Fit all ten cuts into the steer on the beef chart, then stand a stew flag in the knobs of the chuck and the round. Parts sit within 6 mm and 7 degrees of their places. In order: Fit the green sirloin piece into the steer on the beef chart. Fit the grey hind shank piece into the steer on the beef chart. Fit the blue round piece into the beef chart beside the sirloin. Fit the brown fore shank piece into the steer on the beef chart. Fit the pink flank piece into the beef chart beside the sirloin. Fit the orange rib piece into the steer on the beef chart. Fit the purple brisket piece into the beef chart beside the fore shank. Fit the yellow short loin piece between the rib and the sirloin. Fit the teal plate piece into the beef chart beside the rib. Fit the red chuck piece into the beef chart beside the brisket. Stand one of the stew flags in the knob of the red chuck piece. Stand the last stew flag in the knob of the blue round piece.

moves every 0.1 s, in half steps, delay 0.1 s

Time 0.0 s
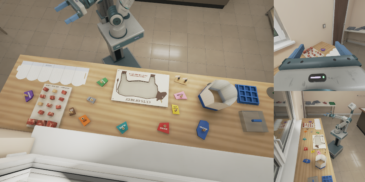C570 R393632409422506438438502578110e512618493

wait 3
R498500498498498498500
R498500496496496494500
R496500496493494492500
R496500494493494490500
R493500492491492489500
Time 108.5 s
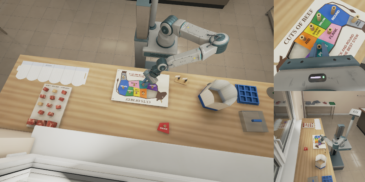C570 R508737349448579468447500585014e620663388

hold
hold
R500504500500498502526
hold
hold
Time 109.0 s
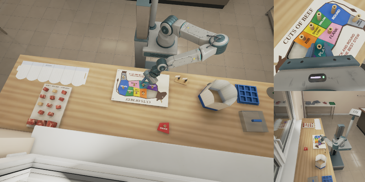C570 R508737349448579467447500585040e620664388

hold
R500494502
R500470500
R504448496500502500500
R518448471500506500500e510468525
R536466441502510500500e519502519
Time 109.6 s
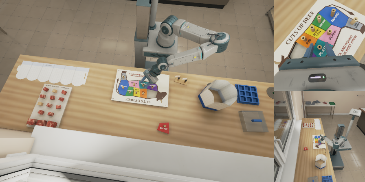C570 R508730348447578467447500585040e620658391

R551484416502512500500e529536510
R556494408500514500500e528558500
R558498404500514500500e524570492
R560500402500514500500
R560500402500514500500
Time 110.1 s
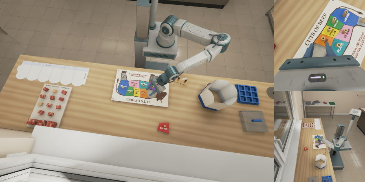C570 R521727327445579474456499590040e626671391

R558500404498514500500
R558500404498514500500
R558500402498514500500
R560500402500514500500
R560500402500514500500
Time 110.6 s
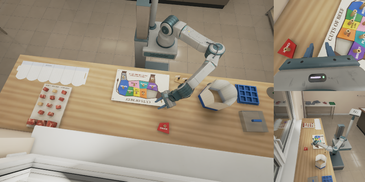C570 R538727300441579481469499595040e621684384

R560500402498512500500
R560500404498512500500
R552498414498510500500
R543500427500510500500
R530500446
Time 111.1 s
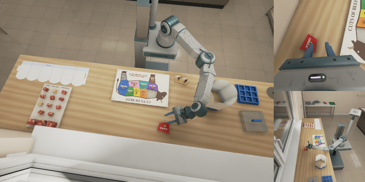C570 R550727280439579487478499598040e604688372

R522500462498504498500
R513498481498502498500
hold
hold
hold
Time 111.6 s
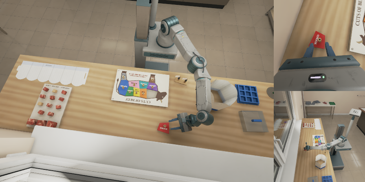C570 R554727273439579489481499598040e595688368

hold
R480528495
R461552493
R455558491
R468540494
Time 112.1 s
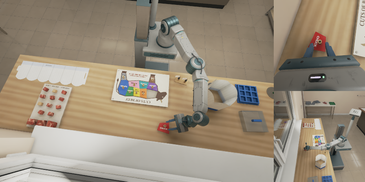C570 R548736272440579489481499598040e592692366

R480526497
R486518497
hold
hold
hold
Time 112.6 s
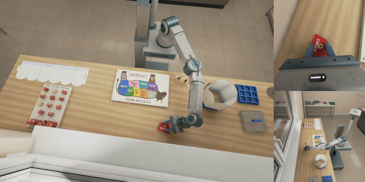C570 R545739271440579489481499598040e590694366

hold
hold
R500500502498500500460
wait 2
R500500500
hold
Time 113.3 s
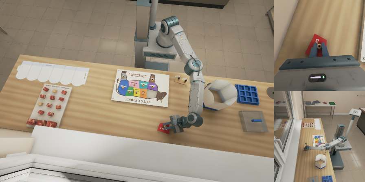C570 R545739272440579488481501598014e592694366

hold
R500486500
R500462500
R502446500500492500500
R508448501500480498500
R520456503500468500500
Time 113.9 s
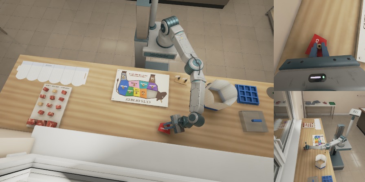C570 R546731271441579485475500597014e595689367

R531462508500462500500
R539468511500458500500
R543476515500458500500
R547484517500458500500e567476546
R549490517502458500500e557474544
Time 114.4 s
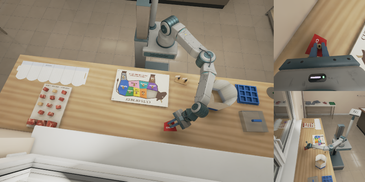C570 R555724274450579465444501583014e613682378

R551496517502458500500
R551498517500458500500
R553500518500458500500
R553500518500458500500
R553500518502458500500
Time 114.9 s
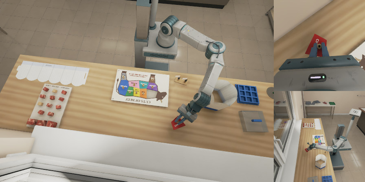C570 R567723278463579451420500560014e624672389

R553500518502458500500
R555500520500458498500
R555500520500458498500
R549498519500462500500
R543496515502466500500
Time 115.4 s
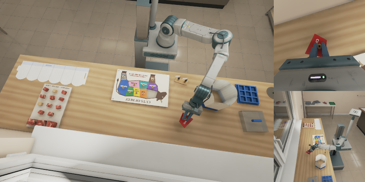C570 R582723283485579440403500525014e626659397

R533496514502474500500
R523494511500480500500
R515498507500488500500
hold
R502500500
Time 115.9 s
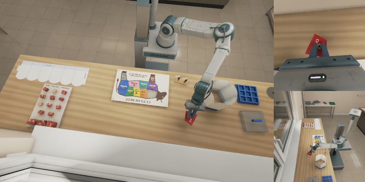C570 R587722285494579439401500510014e625653399

hold
hold
hold
B496500500
B488500500
B478500500
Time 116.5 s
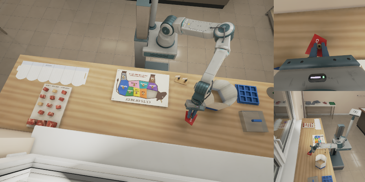C570 R586722285493579439401500510014e623653399

B469500500
B461500500
B453500500
B445500500
B439500500
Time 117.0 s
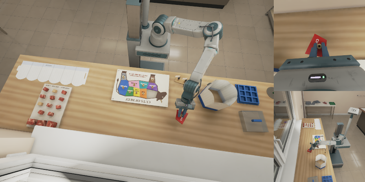C570 R566722288493579439401500510014e603653402

B434500500
B430500500
B426500500
B424500500
B423500500
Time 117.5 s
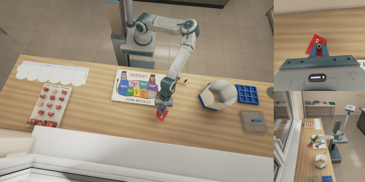C570 R527722293494579439401500510014e568653406

B424500501
B425500501
B427500501
B431500500
B436500500
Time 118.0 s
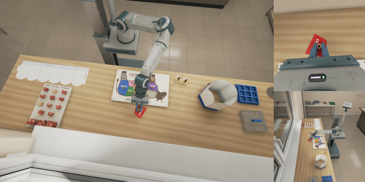C570 R494722297494579439401500510014e531653411

B442500500
B448500500
B455500500
B463500500
B472500500
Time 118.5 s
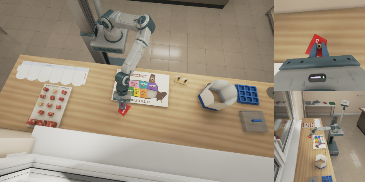C570 R469722300494579439401500510014e506653414

B481500500
B491500500
hold
hold
hold
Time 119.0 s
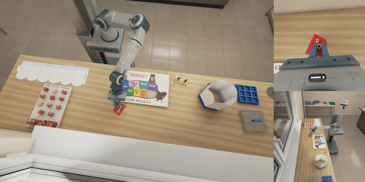C570 R464722301494579439401500510014e502653415

hold
hold
hold
R510500505500490500500
R525500508500480500500
R537500514500468500500
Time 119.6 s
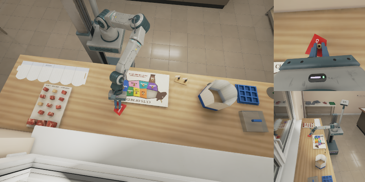C570 R466722302497579439400500504014e501651415

R543502517500462500500
R547502521500460498500
R547502521500460498500
R547502521500458498500
R547502521500458500500e490488501
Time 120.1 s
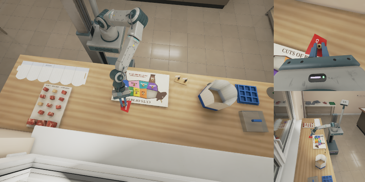C570 R479723307520579442406500467014e497644417

R548502523500458500500
R550502523500458500500
R548500523502458498500
R547500521502458498500
R546500523500460500500
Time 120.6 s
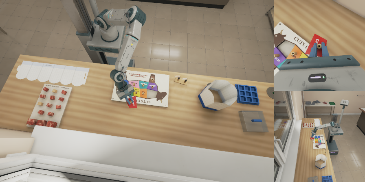C570 R491723312539579453423500436014e494642416

R546500523500460500500
R546498525500460498500
R546498523502458498500
R546500523500458500500
R544500523500458500500e499510488
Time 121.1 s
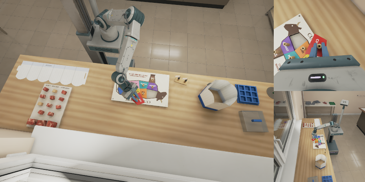C570 R502723318553579469450499413014e492641414

R546500525500460500500e501512490
R544500525502460498500e499512488
R544500525502460498500
R542500525500458498500
R542500525500458500500
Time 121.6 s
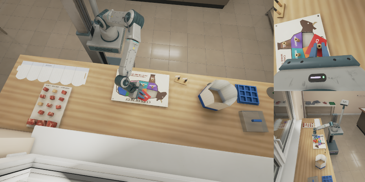C570 R512723324560579488480500402014e492644411

R542500525500458500500
R542500525500460500500
R540502523500460500500
R536502522500464500500
R529504518500472500500
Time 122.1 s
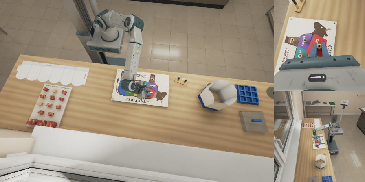C570 R523723330560579510518499402014e492649408

R523508514500482498500
R519508511500490498500
R510508505
hold
hold
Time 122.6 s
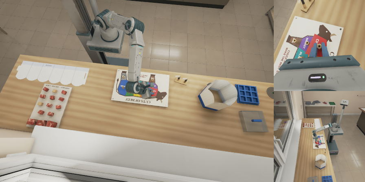C570 R526725332560579514524499403014e493651407

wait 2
R502524500
R502544500500498498500
R502550500
R500534500
R500524502
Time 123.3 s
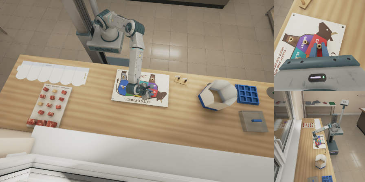C570 R527733332561578515525499403014e493655405

R500520500
R500514500
R498508500
R500504502
hold
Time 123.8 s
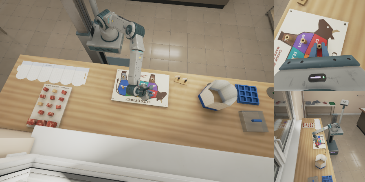C570 R527736332561578514524499403014e494656405

R500504500
hold
hold
R500500500500500500500
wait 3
R500500500500500500517
hold
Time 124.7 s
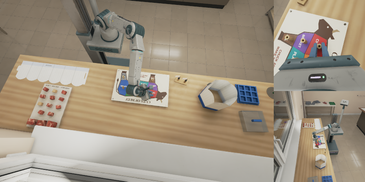C570 R527736332561578514525499403031e493656405

hold
hold
R500490500
R500466500
R511450509500502502500
R538452528500506502500
